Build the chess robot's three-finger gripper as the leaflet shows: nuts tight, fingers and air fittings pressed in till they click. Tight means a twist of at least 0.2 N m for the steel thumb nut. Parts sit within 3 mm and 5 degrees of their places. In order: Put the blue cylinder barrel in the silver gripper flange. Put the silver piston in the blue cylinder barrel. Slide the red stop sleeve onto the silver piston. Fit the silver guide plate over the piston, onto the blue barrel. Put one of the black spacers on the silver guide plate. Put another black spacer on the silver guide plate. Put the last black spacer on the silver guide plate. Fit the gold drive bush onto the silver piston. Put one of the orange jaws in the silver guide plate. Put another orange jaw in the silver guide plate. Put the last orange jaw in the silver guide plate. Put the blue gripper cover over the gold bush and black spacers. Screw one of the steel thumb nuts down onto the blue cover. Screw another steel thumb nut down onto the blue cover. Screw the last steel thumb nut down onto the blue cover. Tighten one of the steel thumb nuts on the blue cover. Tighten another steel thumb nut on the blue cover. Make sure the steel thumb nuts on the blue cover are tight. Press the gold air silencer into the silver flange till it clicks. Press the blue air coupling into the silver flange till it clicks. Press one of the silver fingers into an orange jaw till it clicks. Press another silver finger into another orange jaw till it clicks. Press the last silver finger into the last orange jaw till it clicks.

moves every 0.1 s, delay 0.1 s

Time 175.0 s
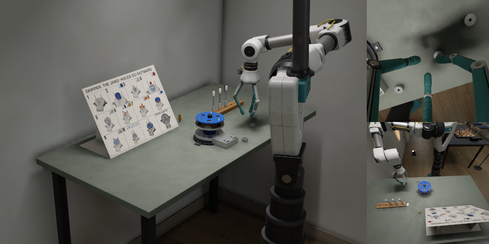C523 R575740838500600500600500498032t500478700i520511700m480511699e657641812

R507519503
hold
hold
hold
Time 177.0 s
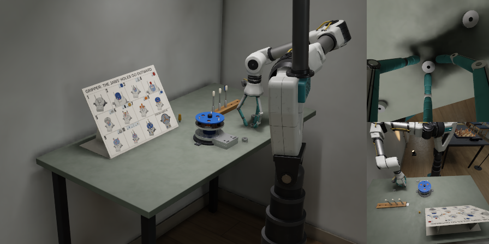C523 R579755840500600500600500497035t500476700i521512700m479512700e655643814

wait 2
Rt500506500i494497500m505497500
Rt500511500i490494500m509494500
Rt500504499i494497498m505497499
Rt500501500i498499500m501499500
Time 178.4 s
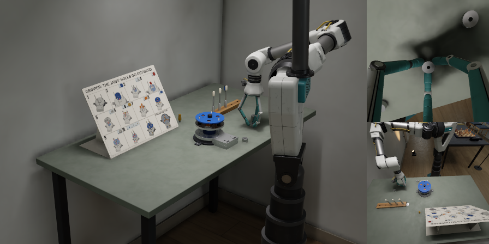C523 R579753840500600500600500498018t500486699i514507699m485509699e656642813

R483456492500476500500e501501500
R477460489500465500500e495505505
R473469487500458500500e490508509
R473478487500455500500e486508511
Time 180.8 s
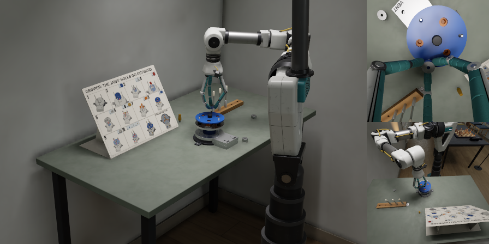C523 R532725822500600500405501533018t500486699i513508699m485508700e620656830

hold
hold
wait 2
R502499498i484494495m517493494
hold
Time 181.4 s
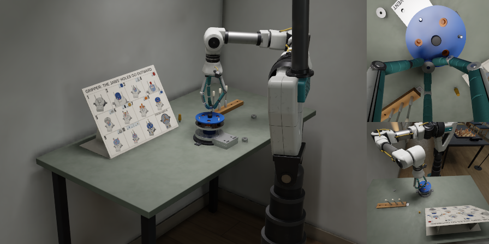C523 R531725821500600500405499531018t500486699i513508699m485508700e620656830

hold
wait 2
R501499499
R502500499
R502501499
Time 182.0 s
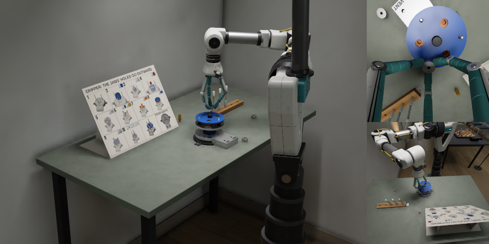C523 R532725821500600500405499531018t500486699i513509700m485509700e621656830

R501503498
R500504498
R500504498
R501504499
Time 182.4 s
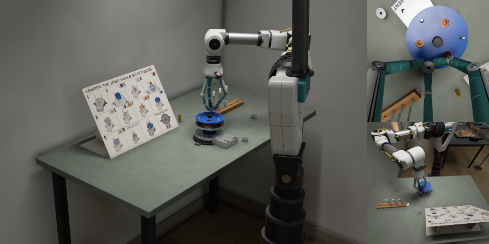C523 R532727821500600500405499531018t500486699i513509700m485509700e621656830

R501504499
R501504499
R500504499
R500503499
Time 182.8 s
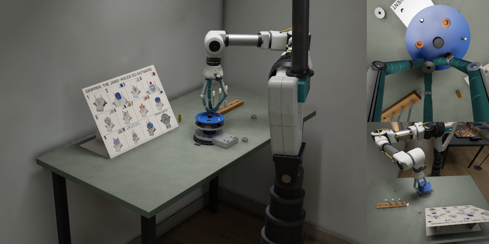C523 R532729821500600500405500531018t500486699i513509700m485509700e621656830

hold
hold
R500500499499508499500t499509497i482492493m520489492
R500500499499518499500t499510496i480492492
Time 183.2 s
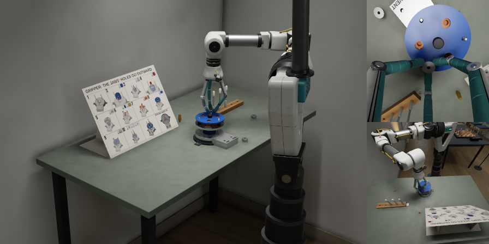C523 R532729821500600500405499531018t500486699i513509700m485509699e621656830

R500500499500531500500t499511496m521488491
R500500498500542500500m519489492
R501500498500554500500
R500500498500562500500
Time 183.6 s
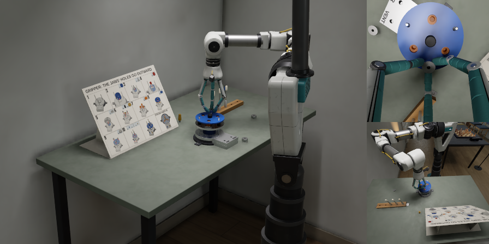C523 R532729821500600500423500564018t500486699i513508700m486509699e621657830

R500500499500567500500
R500500499500568500500
R500500499500569500500
R500500499500569499500
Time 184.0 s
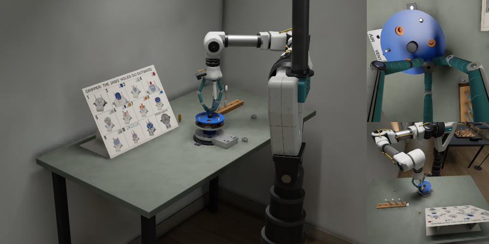C523 R532730821500600500490500599018t500486699i513508700m486509699e620657830

R500500499500569499500
R501500499500569500500
R501500499500569500500t499510497i479494493
R501499499500569500500
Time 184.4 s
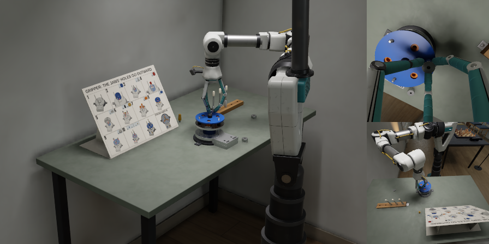C523 R531730821500600500566500575018t500486699i513508699m486509699e620657830

R501500499500568499500
R501500499500568499500
R502500499500568500500
R502499499500569500500
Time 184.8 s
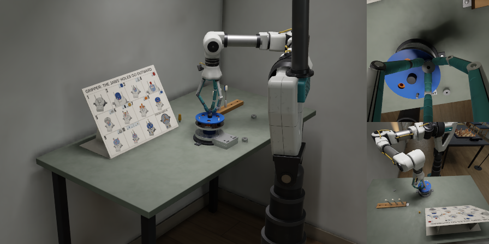C523 R531730822500600500600500505018t500486699i513508700m486509699e620657830

R502499499500569500500
R502500499500569499500
R502499498500569499500
R502499498500568499500
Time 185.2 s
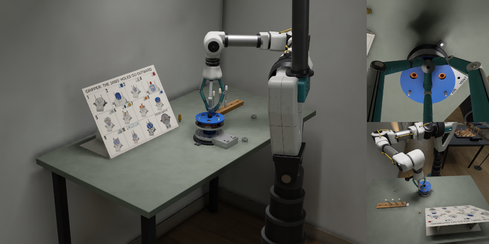C523 R532730822500600500572500430018t500486699i513508699m485508699e620657830

R501499498500568500500
R501499498500568500500
R501499498500569500500
R501499498500569500500
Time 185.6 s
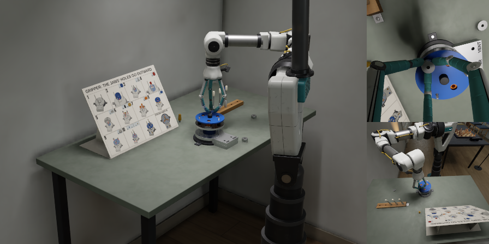C523 R532730822500600500499500400018t500486699i513508699m485508699e621657830

R501499498500569500500
R501499498500569500500
R501499498500569500500
R501499498500565500500
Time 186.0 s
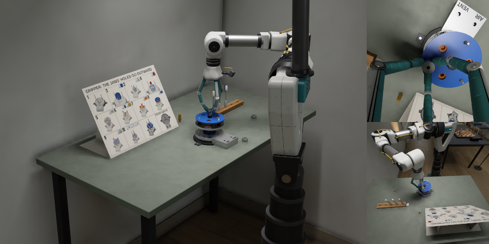C523 R532730822500600500427500432018t500486699i513508699m485509699e621657830

R501499498500546500500i479495493m519489493
hold
R500499499500508500500
hold
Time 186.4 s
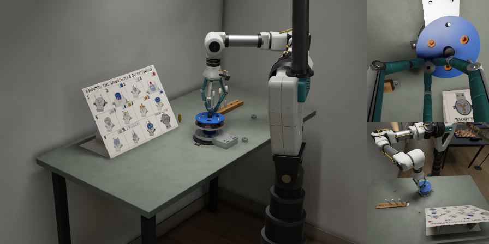C523 R532730821500600500403500476018t500486699i512509700m485508699e621657830

hold
hold
R500499499500489500500t500505499i490496497m510495497
R500499499500476500500t500501500i499500500m500500501
R500499499500459500500t500499500i501500500m499501500
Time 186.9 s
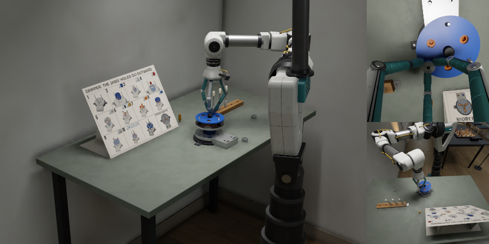C523 R532730821500600500403500474018t500486699i512509700m485508699e621657830

R500500499500446500500t500499500i501501500m499501500
R500500499500437500500t500498499i502501499m499501499
R500499499500434500500t500498500i502501500m498502500
R500498499501433500500t500493500i506502500m496504500
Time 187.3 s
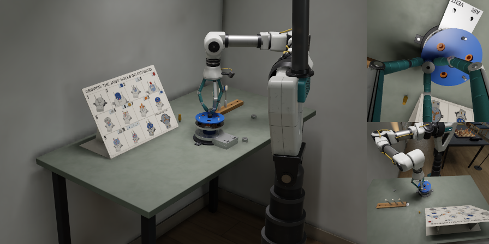C523 R532730822500600499433500426023t500484699i514511700m482509700e621657830

R500498498501433500500m497503500
R500499498500433500500i504501500m499501500
R500499498500434500500
R500499499500434500500
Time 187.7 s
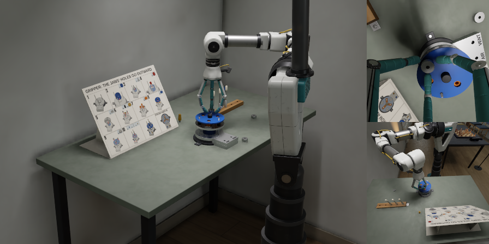C523 R532730822500600500505500400035t500477699i520512700m479512700e620658830

R500498499500434500500
R501498499500433500500
R501498499500433500500
R501499499500433500500
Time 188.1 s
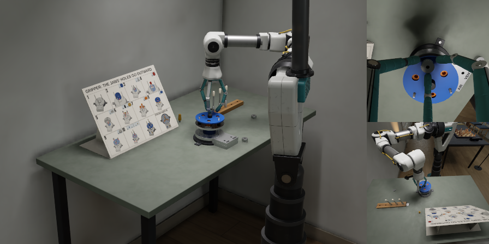C523 R532730822501600500574500433034t500477699i520512700m479512700e620658830

R500499498500433500500
R500499498500434500500
R500499498500434500500
R501498499499434500500
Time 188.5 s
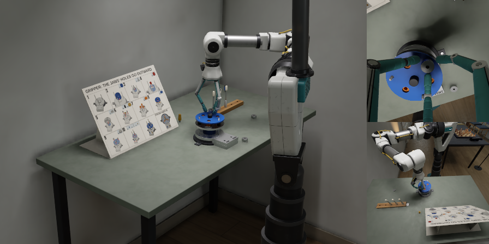C523 R532730822501600500600499506034t500477699i520512700m479512700e620658830

R500498499499433500500
R500498499499433500500
R500499499500433501500
R501499499500433501500
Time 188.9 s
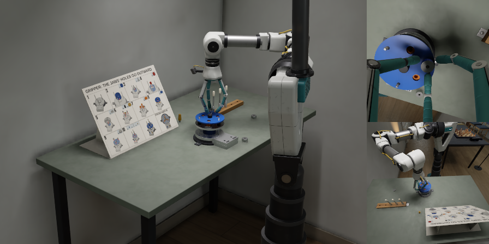C523 R532730822501600500566500575034t500477699i520512700m479512700e620658830

R501499499500433500500
R501498498500433500500
R500498498500434500500
R500498498500434500500
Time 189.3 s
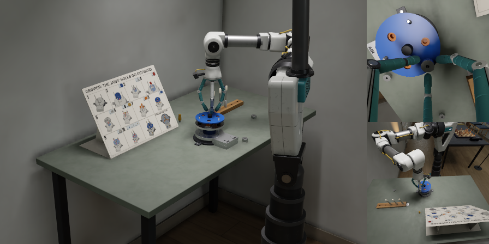C523 R532730822500600500493500600034t500477699i520512700m479512700e620658830

R501498499500434500500
R500499499500433500500
R501499499500437500500
R501499498500455500500
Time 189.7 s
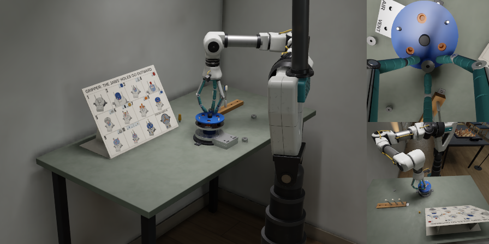C523 R532730822500600500424500565034t500477699i520512700m479512700e620658830

R501499498500476500500
hold
hold
hold
